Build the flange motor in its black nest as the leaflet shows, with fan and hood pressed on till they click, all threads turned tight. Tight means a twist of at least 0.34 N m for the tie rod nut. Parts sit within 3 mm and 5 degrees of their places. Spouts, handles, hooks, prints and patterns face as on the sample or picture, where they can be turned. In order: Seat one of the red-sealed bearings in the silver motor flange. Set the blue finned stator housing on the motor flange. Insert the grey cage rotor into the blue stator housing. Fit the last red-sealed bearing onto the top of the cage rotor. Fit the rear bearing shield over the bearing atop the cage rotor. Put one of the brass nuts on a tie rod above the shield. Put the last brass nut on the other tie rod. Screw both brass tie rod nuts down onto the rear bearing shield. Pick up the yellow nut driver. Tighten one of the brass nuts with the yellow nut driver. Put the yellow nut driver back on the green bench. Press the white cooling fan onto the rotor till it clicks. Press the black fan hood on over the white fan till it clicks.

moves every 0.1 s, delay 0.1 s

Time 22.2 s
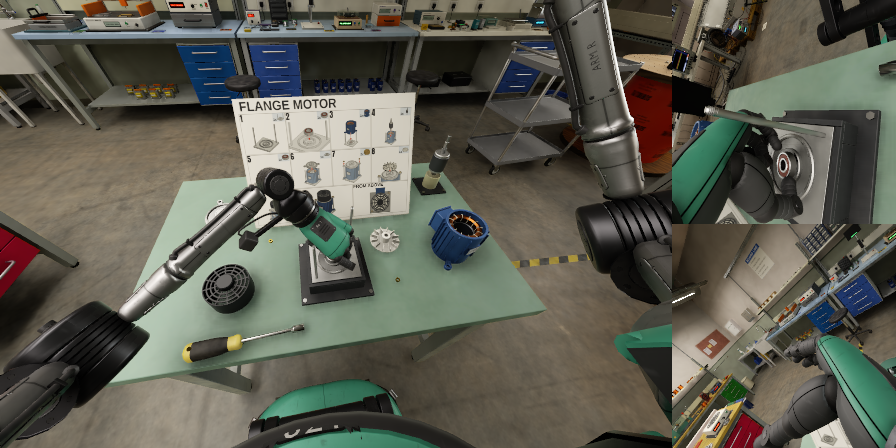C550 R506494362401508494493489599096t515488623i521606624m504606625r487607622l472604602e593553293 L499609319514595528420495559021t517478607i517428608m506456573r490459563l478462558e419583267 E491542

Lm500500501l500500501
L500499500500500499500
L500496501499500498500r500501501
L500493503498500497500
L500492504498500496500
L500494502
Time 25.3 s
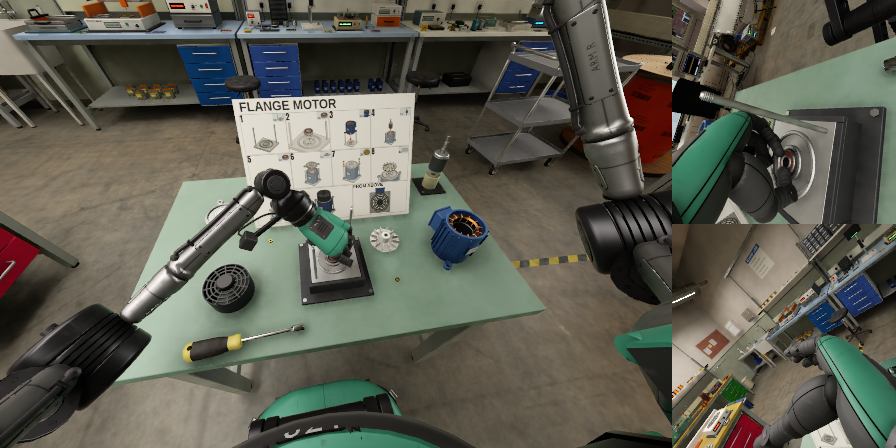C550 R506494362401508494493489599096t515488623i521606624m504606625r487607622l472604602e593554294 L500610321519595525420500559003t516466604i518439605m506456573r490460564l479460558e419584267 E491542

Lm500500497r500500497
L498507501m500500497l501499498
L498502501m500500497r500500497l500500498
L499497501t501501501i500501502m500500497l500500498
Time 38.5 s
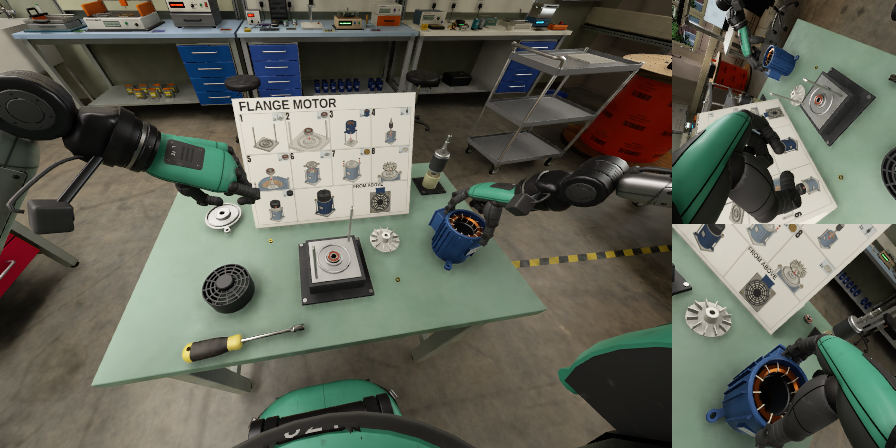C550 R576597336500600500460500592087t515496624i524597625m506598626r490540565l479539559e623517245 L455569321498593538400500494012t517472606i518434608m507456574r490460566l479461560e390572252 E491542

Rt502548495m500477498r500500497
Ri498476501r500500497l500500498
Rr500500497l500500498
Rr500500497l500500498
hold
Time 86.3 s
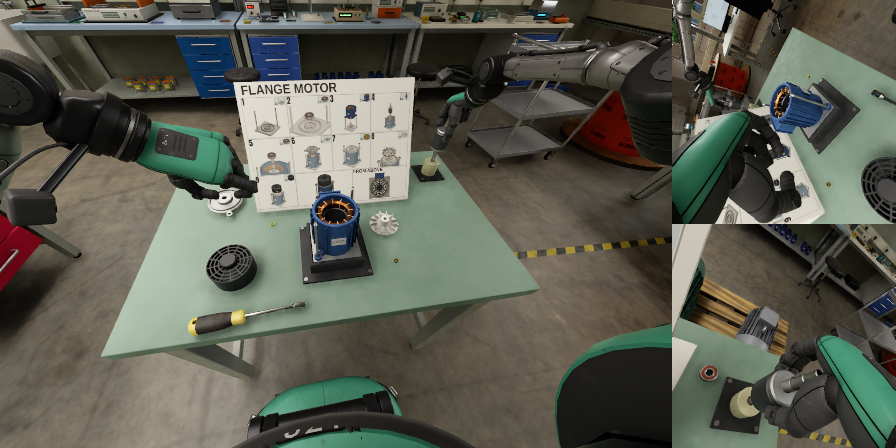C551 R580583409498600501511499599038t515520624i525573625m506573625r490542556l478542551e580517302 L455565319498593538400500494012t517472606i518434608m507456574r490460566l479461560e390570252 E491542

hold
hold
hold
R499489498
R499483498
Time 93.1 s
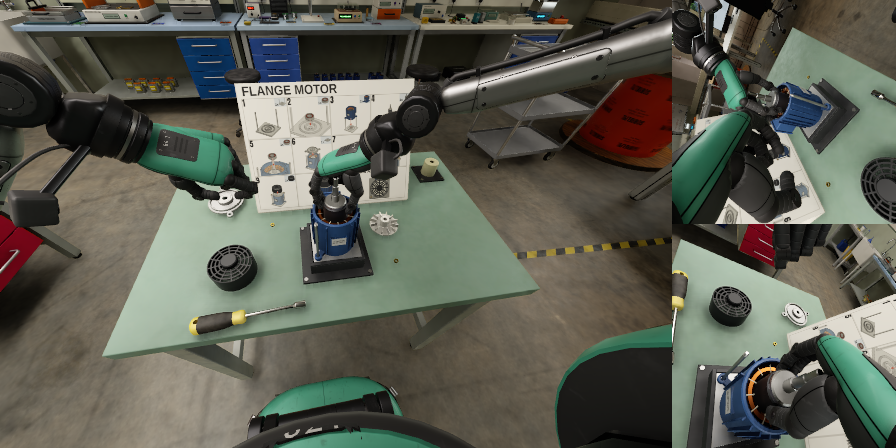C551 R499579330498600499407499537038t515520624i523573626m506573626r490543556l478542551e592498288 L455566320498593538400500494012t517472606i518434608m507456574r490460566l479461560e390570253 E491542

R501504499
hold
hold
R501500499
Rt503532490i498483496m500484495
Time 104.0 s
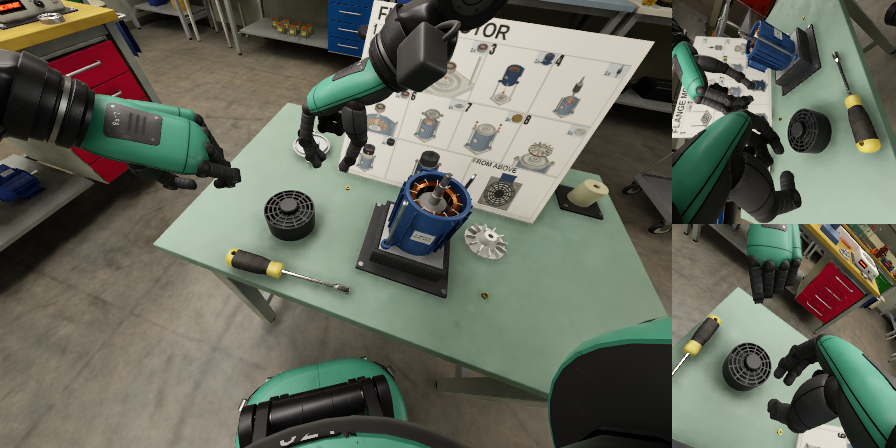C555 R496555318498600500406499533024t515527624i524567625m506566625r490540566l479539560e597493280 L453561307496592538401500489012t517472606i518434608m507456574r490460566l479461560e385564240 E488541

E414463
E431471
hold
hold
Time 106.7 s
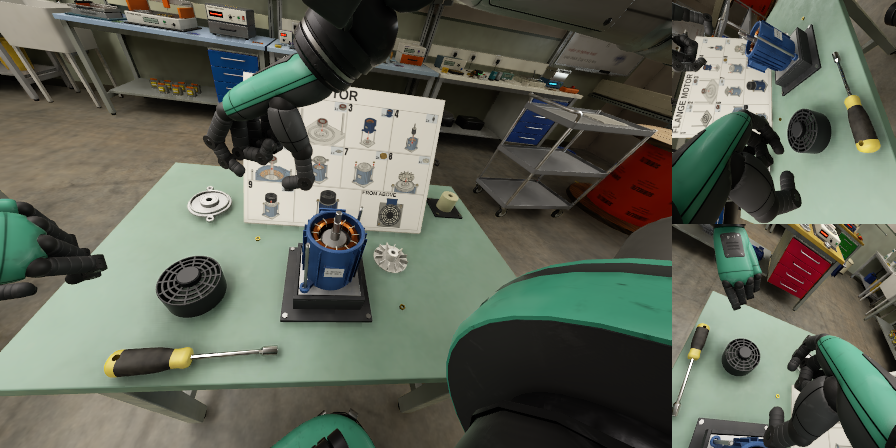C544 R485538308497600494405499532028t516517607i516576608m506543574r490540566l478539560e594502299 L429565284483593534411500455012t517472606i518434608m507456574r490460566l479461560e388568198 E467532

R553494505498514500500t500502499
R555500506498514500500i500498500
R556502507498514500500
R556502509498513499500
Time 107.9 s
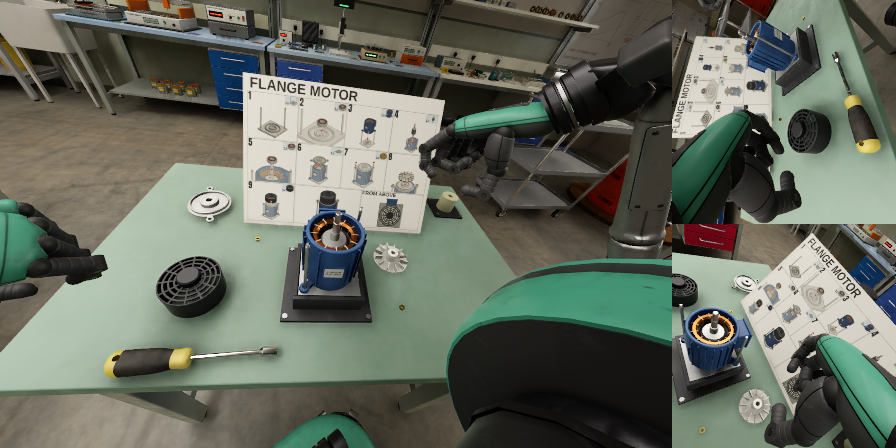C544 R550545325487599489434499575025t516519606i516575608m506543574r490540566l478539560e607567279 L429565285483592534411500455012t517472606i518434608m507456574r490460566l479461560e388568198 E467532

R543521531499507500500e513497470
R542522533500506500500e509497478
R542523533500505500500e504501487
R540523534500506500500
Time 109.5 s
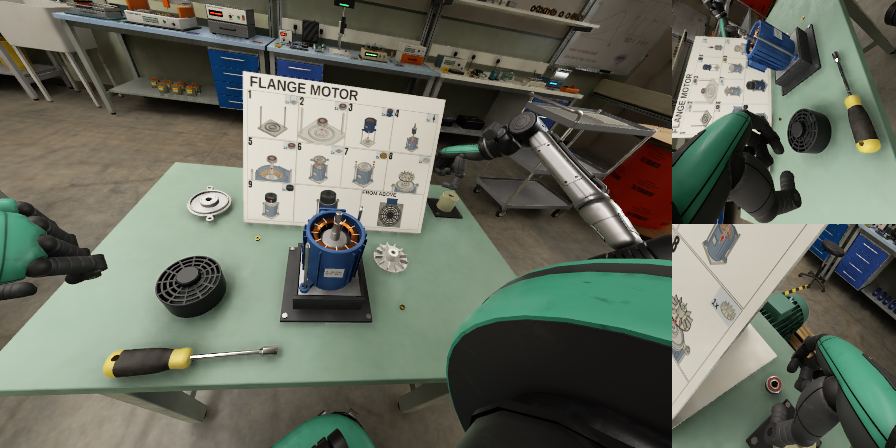C544 R579581388481597488452501588025t516519606i516575608m506543574r490540566l478539560e608547291 L429565284483592534411500455012t517472606i518434608m507456574r490460566l479461560e388568198 E467532

R491524513
R491524509
R493521506
R495514504
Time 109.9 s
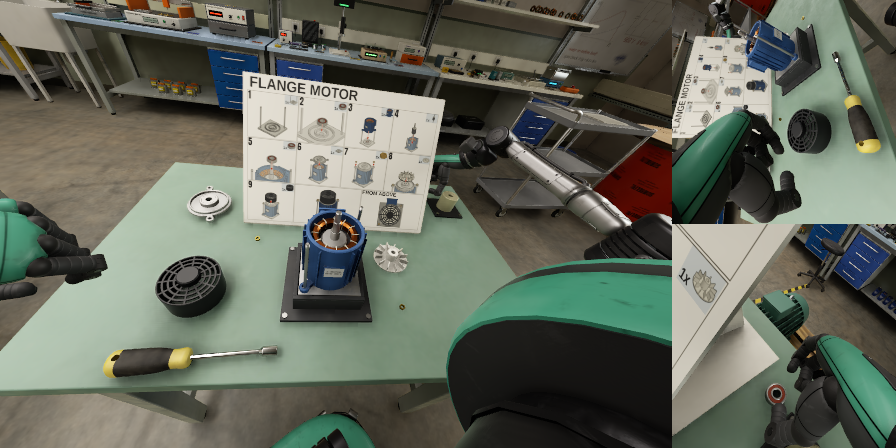C544 R576591392481598490452500588025t516519606i516575608m506543574r490540566l478539560e606544294 L429565284483593534411500455012t517472606i518434608m507456574r490460566l479461560e388568198 E467532

R498506502
hold
hold
hold
R501504500
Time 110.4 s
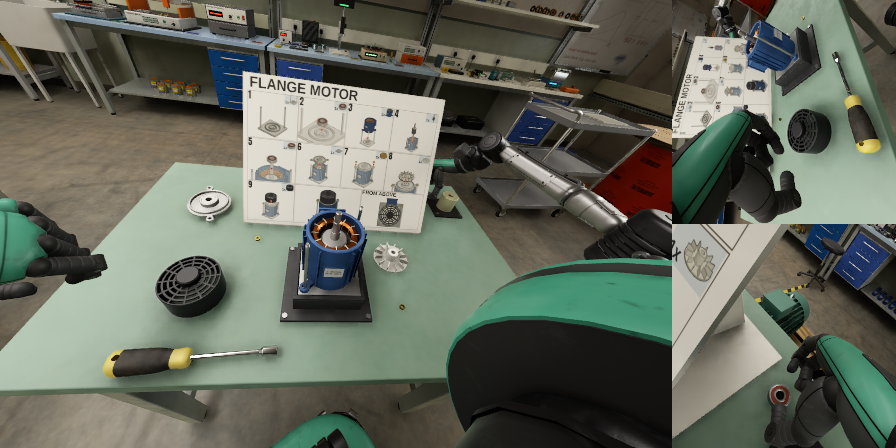C544 R575593393481598490452499588025t516519606i516575608m506543574r490540566l478539560e606543294 L429565284483592534411500455012t517472606i518434608m507456574r490460566l479461560e388568198 E467532

R502509501e499495503
R503511501e499493503
R502511501
R501512500
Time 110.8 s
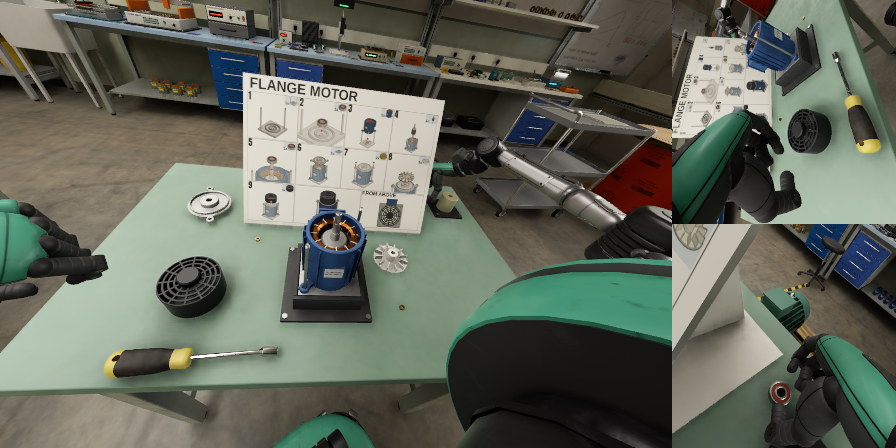C544 R576597393481598490452499588025t516519606i516575608m506543574r490540566l478539560e606542295 L429566285483592534411500455012t517472606i518434608m507456574r490460566l479461560e388568198 E467532

R500509501
R500505500
hold
hold
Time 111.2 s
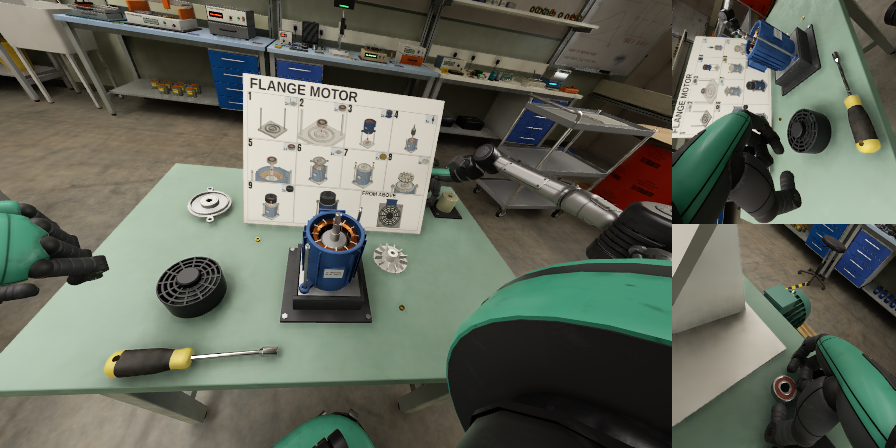C544 R576600393481598490452499588025t516519606i516575608m506543574r490540566l478539560e606541296 L429566285483593534411500455012t517472606i518434608m507456574r490460566l479461560e388568198 E467532

Rt500502500i500497500
Rt501504500i501495500
Ri501495500
Ri501495500
Ri500495500
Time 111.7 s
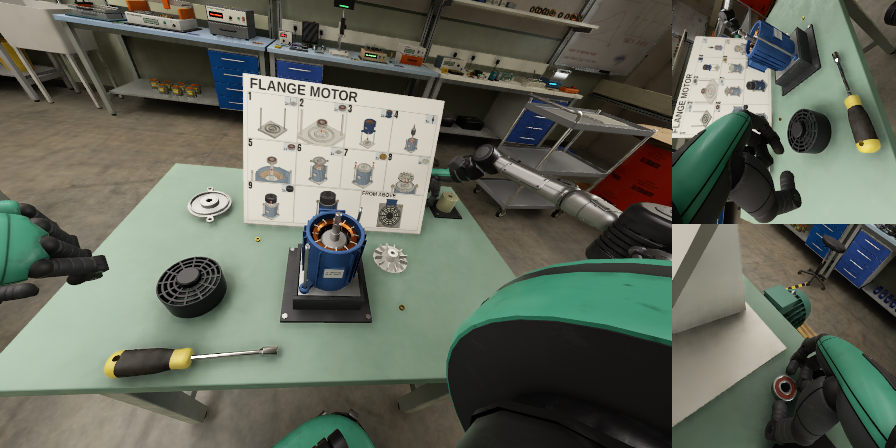C544 R576600393481598490452499588019t517522606i517570608m506543574r490540566l478539560e606541296 L429566285483593534411500455012t517472606i518434608m507456574r490460566l479461560e388568198 E467532

Rt500503500i500495500
Rt500503500i500495500
Ri500497500
Rt500501499i501498499
Rt500504498i501496497m500500497r500500497l501500498
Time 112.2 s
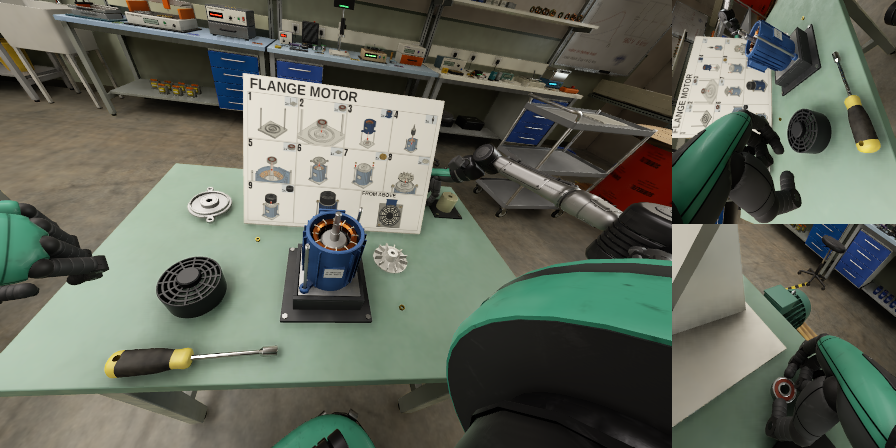C544 R576600393481598490452499588015t517524607i517566608m506543574r490540566l478539560e606541296 L429566285483592534411500455012t517472606i518434608m507456574r490460566l479461560e388568198 E467532

Ri501495497
Rt500505498i501493497m500500497l501500497
Rt500504499i501493498m500500497r500500497l501500497
Rt500502499i501495499m500500497
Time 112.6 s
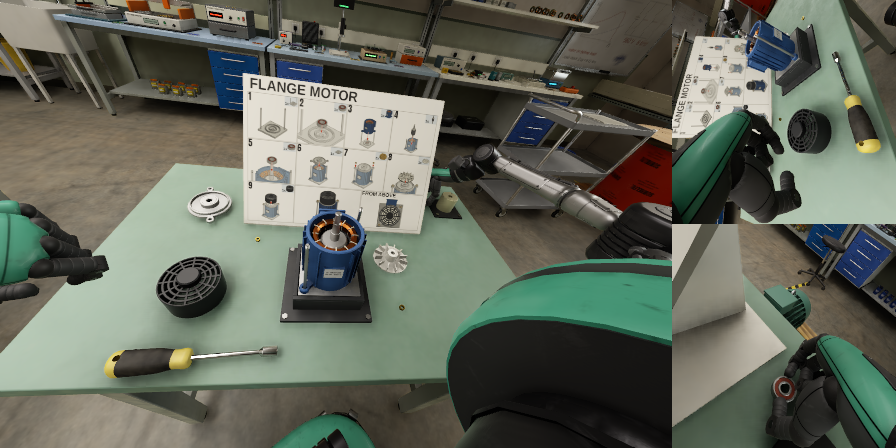C544 R576600393481598490452499588015t517525607i518566608m506543571r490540563l479539557e606541296 L429566285483593534411500455012t517472606i518434608m507456574r490460566l479461560e388568198 E467532

Rm500500497r500501497l500500498
Rm500501498l500501499
R500496500
R500491500
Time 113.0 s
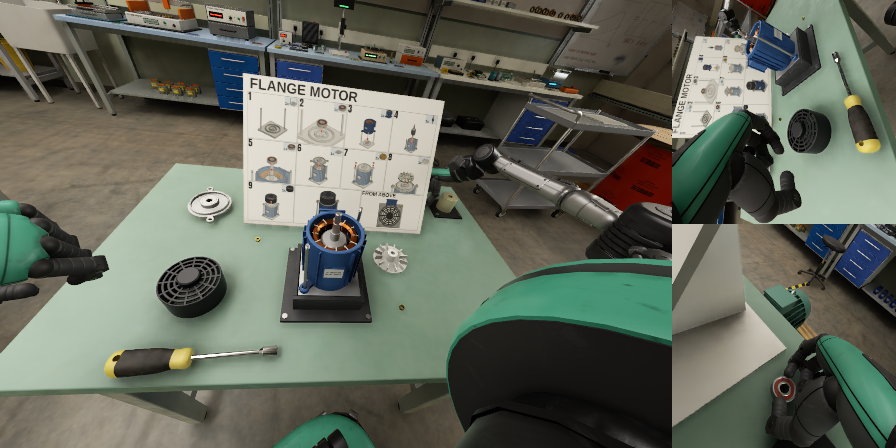C544 R576600393481598490452499588015t518525607i518566608m506544567r490540560l479540555e606541296 L429566285483593534411500455012t517472606i518434608m507456574r490460566l479461560e388568198 E467532

R500487500
R501485499
R503480497
R506475494
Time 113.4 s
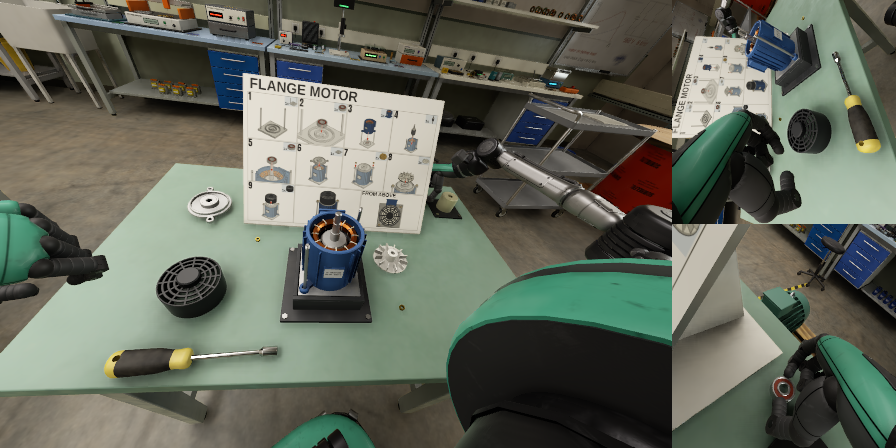C544 R576596393481598490452499588015t518525607i518566609m506544567r490541560l479540554e606542295 L429566285483593534411500455012t517472606i518434608m507456574r490460566l479461560e388568198 E467532

R510467489
R512461482i500495498r500501500
R512465470499499500500i500494497l500500499
R511471461t500503498m500500498r500501499l500501499
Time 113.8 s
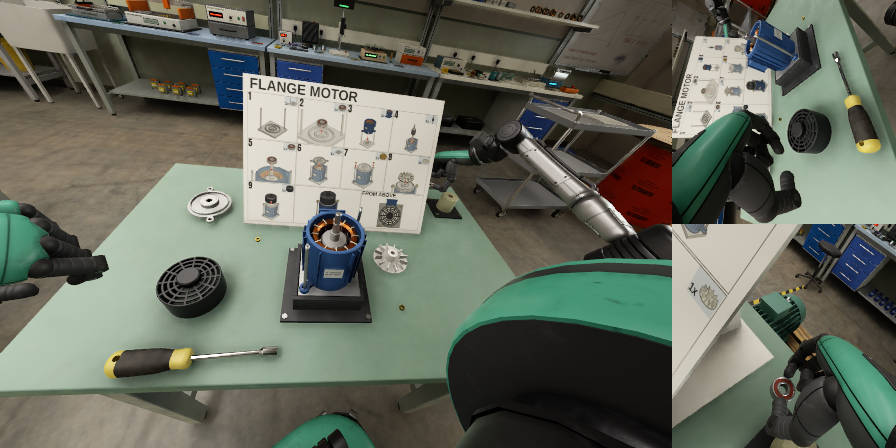C544 R580581387480598491453499588015t518525607i517566609m506544567r490541560l479540554e608551288 L429566285483593534411500455012t517472606i518434608m507456574r490460566l479461560e388568198 E467532

R510475455499498500500t499504498i501493497r500501498l500501498
R508477452m500500497r500501498
R504478452500497500500t500505498m500501498r500501498l500501498e504519475
R498478454499495500500m500501498r500501498
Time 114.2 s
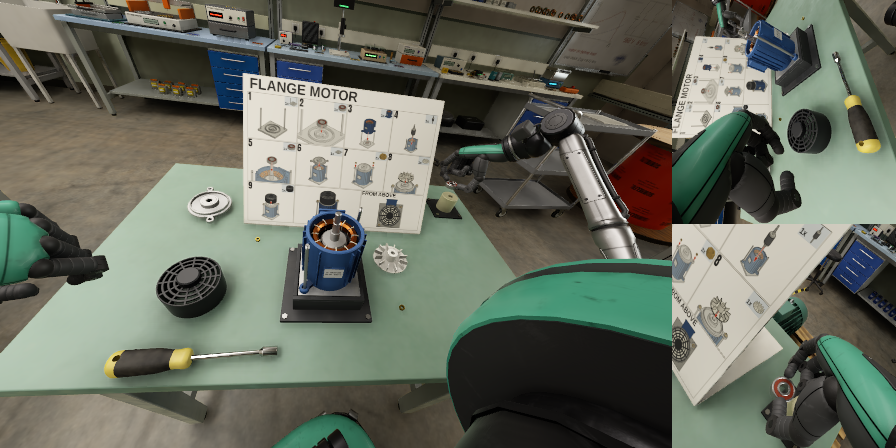C544 R584570368481598491451499587015t517525607i517566608m506544565r490542558l478541553e610563277 L429566285483593534411500455012t517472606i518434608m507456574r490460566l479461560e388568198 E467532

R491478456499493500500t500505497
R485478458499492500500
R479479460499490500500
R473479463499489500500
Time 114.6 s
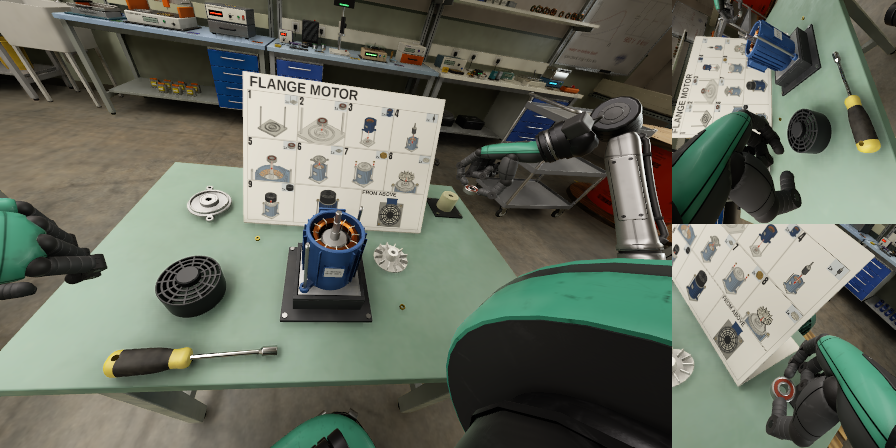C544 R581561350482598489444499583015t517525607i517566609m506545563r490543556l478542551e610567271 L429565284483593534411500455012t517472606i518434608m507456574r490460566l479461560e388568198 E467532

R467480464499488500500e503496496
R463480465499487500500e506490496
R461480466499486501500e504490502
R460481468499485501500e501492508
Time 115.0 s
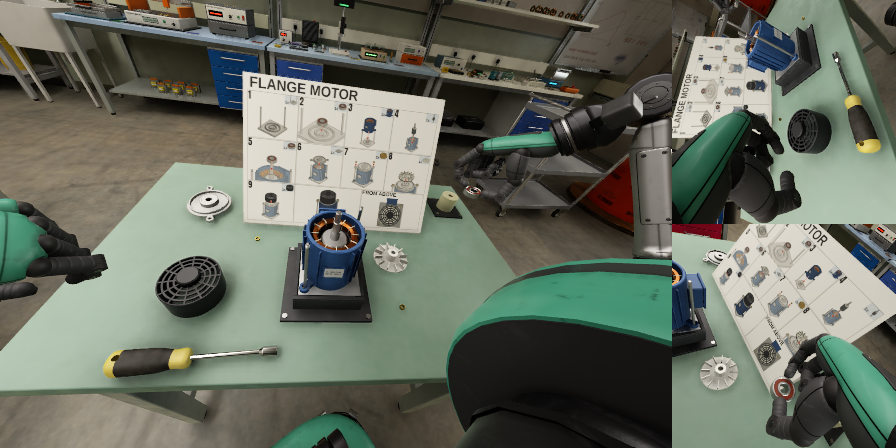C544 R567553335485598486431500572015t517525607i517566609m506545563r490543556l478542551e611565270 L429565284483593534411500455012t517472606i518434608m507456574r490460566l479461560e388568198 E467532

R459484471499485501500e500491512
R459487473499484501500e501489512
R458490476499484501500
R457491479499483501500
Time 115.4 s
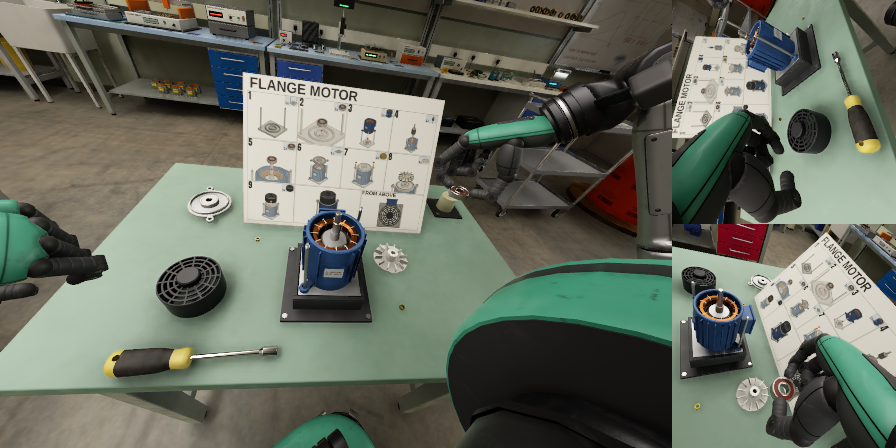C544 R553547325488598484419500558015t517525607i517566609m506545563r490543556l478542551e611562274 L429565284483593534411500455012t517472606i518434608m507456574r490460566l479461560e388568198 E467532

R456495483499482501500
R455498486499482501500
R454501489499482501500
R454502491499481501500
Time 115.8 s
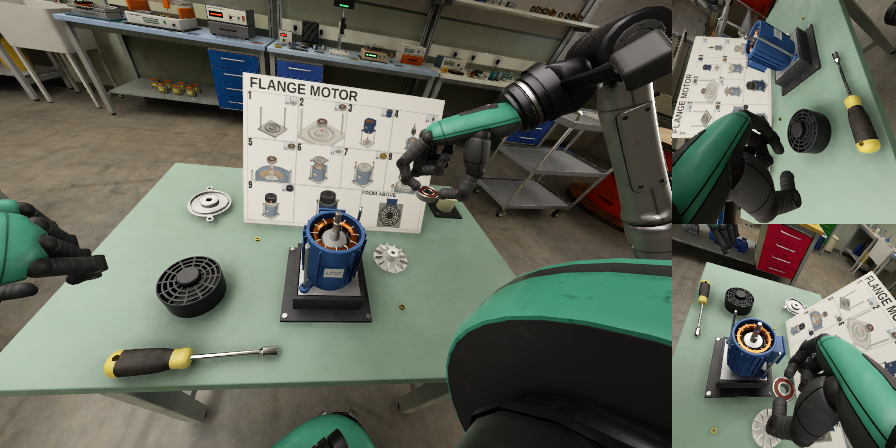C544 R533545317493598480406500534015t517525607i517566609m506545563r490543556l478542551e611551284 L429565284483592534411500455012t517472606i518434608m507456574r490460566l479461560e388568198 E467532

R454504492499481501500
R454505492499481501500
R458505493500483501500
R465505495500486501500
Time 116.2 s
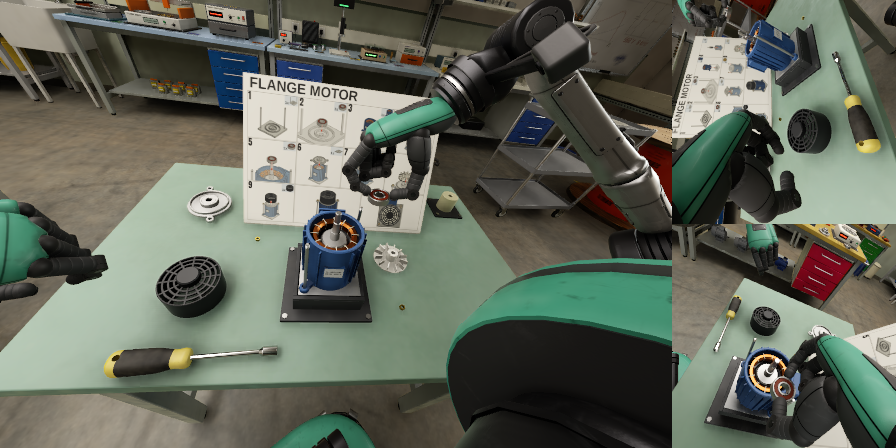C544 R516546314498598479401501511015t517525607i517566609m506545563r490543556l478542551e608539292 L429565284483592534411500455012t517472606i518434608m507456574r490460566l479461560e388568198 E467532

R477508496499491501500
R489510498499496501500
R497507499t500504498l500500499
R499503499t500502499i501495498l501500500
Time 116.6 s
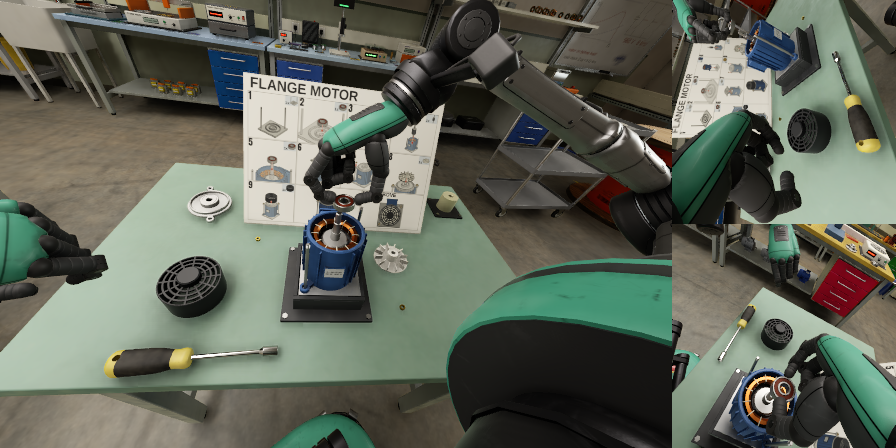C544 R506550313501598478400500496015t517525607i517566609m506545563r490543556l478542551e604529298 L429565284483593534411500455012t517472606i518434608m507456574r490460566l479461560e388568198 E467532

R500500499500500501500m500499502r500499502l501499501
Rt500501498m500499503l501499502
Rm500499503r500499503l500499503
R500500500m500500502
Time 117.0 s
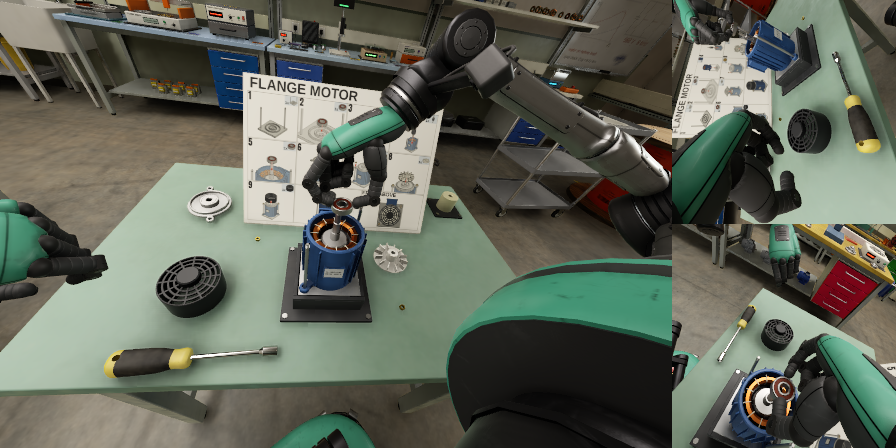C544 R506550313500598478400499496015t517525607i517566609m506544565r490542558l479541552e604530298 L429565284483593534411500455012t517472606i518434608m507456574r490460566l479461560e388568198 E467532

hold
hold
R499501499501500502500
R499502499501500503500
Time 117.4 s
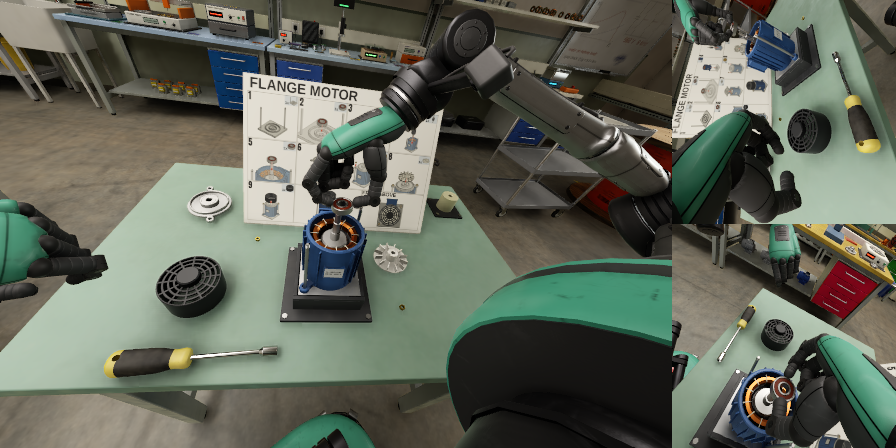C544 R506551313500598478400499496015t517525606i517566609m506544567r490542560l478541554e604530298 L429565284483593534411500455012t517472606i518434608m507456574r490460566l479461560e388568198 E467532

R499502499501500503500
R500501499501500502500
R500500499
hold
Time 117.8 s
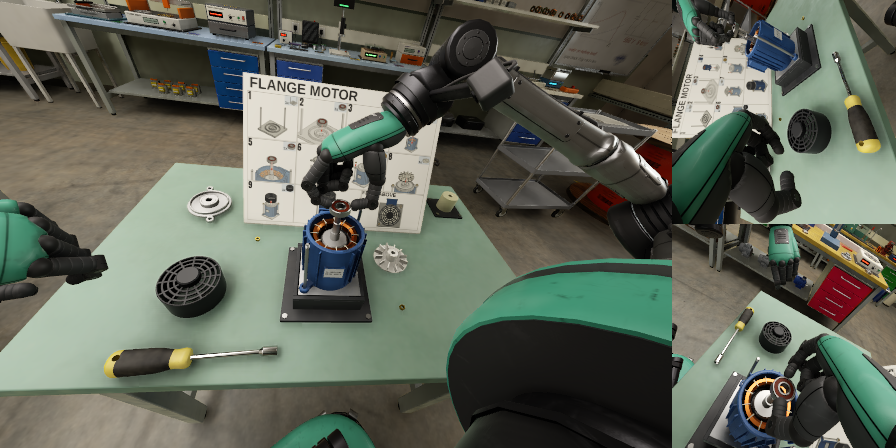C544 R505551312496598480400495496015t517525606i517566609m506544567r490542560l478541554e605532297 L429565284483593534411500455012t517472606i518434608m507456574r490460566l479461560e388568198 E467532

hold
hold
R500500500500500502500
R500501500500500503500
R501503500
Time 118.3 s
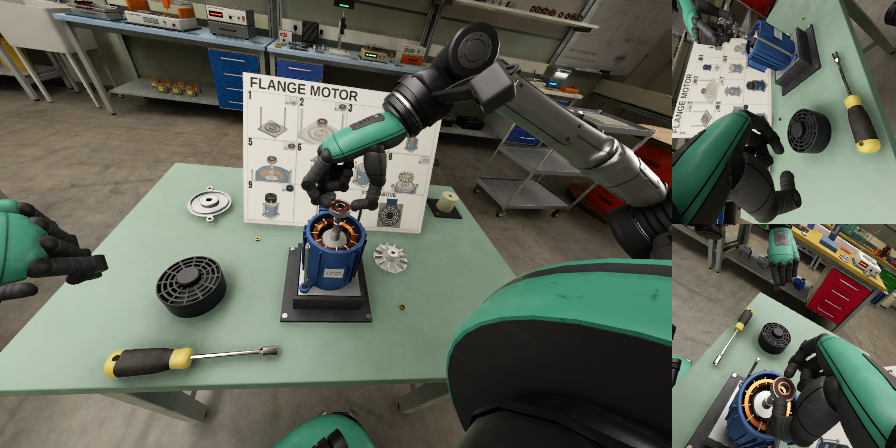C544 R505552312494598480400493496015t517525606i517566609m506544567r490542560l478541554e606533296 L429565284483593534411500455012t517472606i518434608m507456574r490460566l479461560e388568198 E467532

R501505500
R500508499
R500511499
R500512500
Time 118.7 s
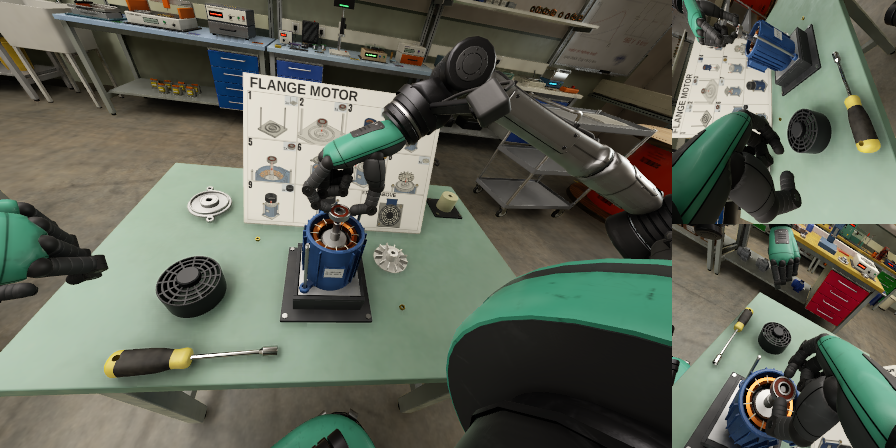C544 R505555312494598480400493496015t517525606i517566609m506544567r490542560l478541554e606535295 L429565284483592534411500455012t517472606i518434608m507456574r490460566l479461560e388568198 E467532

R500512500
R500507500500500501500
hold
hold
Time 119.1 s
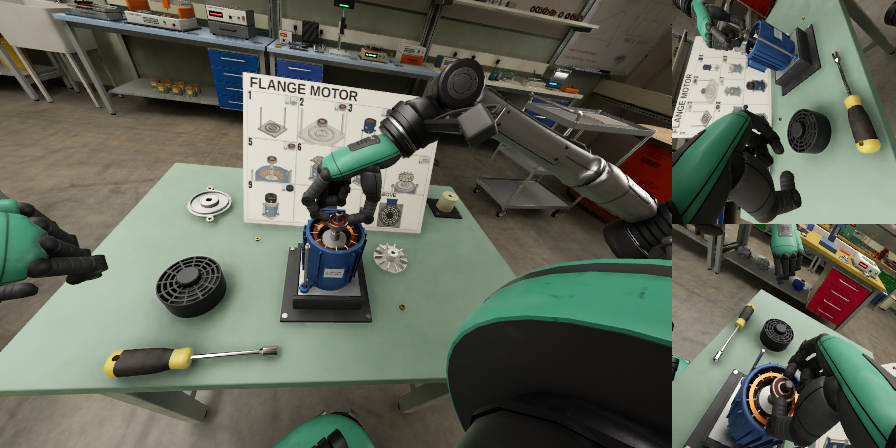C544 R505558312493598480400492496015t517525606i517566609m506544567r490542560l478541554e607537294 L429565284483593534411500455012t517472606i518434608m507456574r490460566l479461560e388568198 E467532

Rt499501500i500496499m500500501
Rt500501500i500499500
Rt500499500i500501500m500500499
Ri500502500m500500499
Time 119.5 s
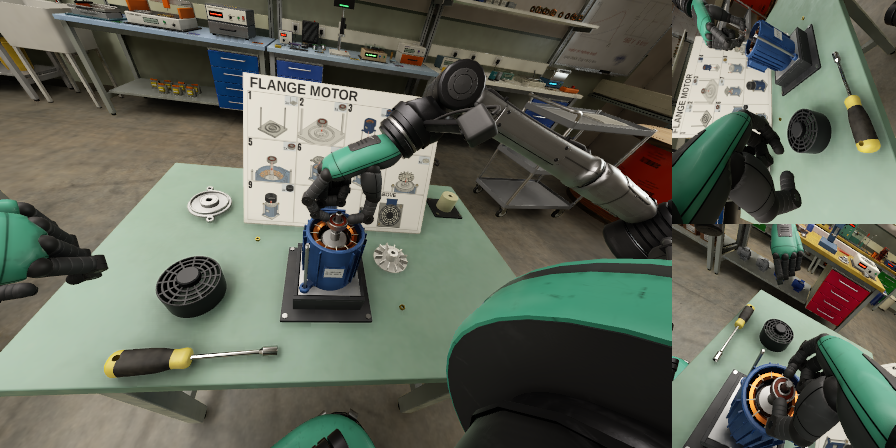C544 R505558312493598480400492496015t517525607i517566609m506544567r490542560l478541554e607537295 L429565284483593534411500455012t517472606i518434608m507456574r490460566l479461560e388568198 E467532

Rt500497500i500503500
Rt499497500i499505500m500500502r500500502l500500501
Rt500499500i500504499m500499505r500498503l500500502
Ri500502499m500500506r500499505
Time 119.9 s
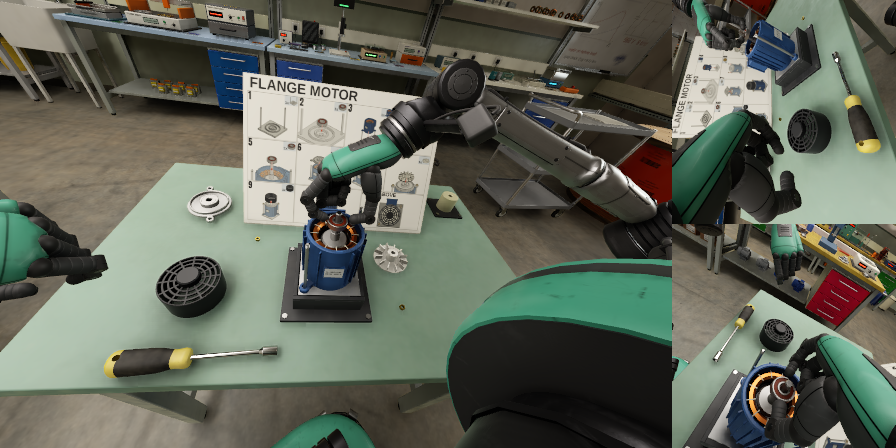C544 R505558312493598480400492496021t517522607i517571609m506544569r490541561l478541555e607537295 L429565284483593534411500455012t517472606i518434608m507456574r490460566l479461560e388568198 E467532

Rm500500505r500499503l500500502
Rm500500503r500500502
Rr500500502l500500502
Rl501499503
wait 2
